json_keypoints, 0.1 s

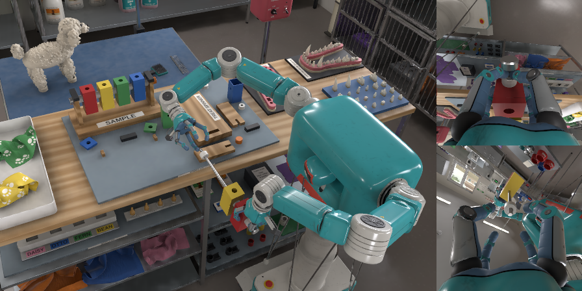R 458 -293 185, -9 98 -18, -98 -5 17, 64, tips 0 -39 123, 38 0 123, 0 39 123, -39 0 123. L 426 56 132, 2 -24 -97, 64 75 -17, 36, tips 0 10 121, 10 0 123, 0 -40 122, -40 0 122. Base. Camera 949 736 1256, -36 -63 -69, -89 44 6
{"right": {"points": [468.0, -410.4, 206.4, 498.8, -290.6, 177.4, 416.5, -295.1, 192.0], "thumb": [0.0, -38.5, 123.2], "index": [38.4, 0.0, 123.0], "middle": [0.0, 38.5, 123.1], "ring": [-38.5, 0.0, 122.7]}, "left": {"points": [422.9, 85.5, 248.0, 443.7, 77.6, 126.8, 407.8, 35.4, 136.4], "thumb": [0.0, 9.6, 121.3], "index": [10.2, 0.0, 122.6], "middle": [0.0, -40.0, 122.4], "ring": [-39.5, 0.0, 122.2]}, "base": [0.0, 0.0, 0.000]}

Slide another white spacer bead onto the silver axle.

{"right": {"points": [468.0, -413.7, 207.5, 499.4, -294.2, 177.3, 416.5, -298.6, 190.8], "thumb": [0.0, -39.1, 122.6], "index": [38.5, 0.0, 122.9], "middle": [0.0, 38.4, 123.2]}, "left": {"points": [422.5, 86.8, 249.1, 439.0, 71.3, 129.5, 412.7, 40.5, 136.9], "thumb": [2.0, -12.3, 106.2], "index": [-27.8, 8.0, 85.6], "middle": [9.0, 2.0, 100.4], "ring": [2.4, 5.0, 99.2]}, "base": [0.2, 0.0, 0.000]}
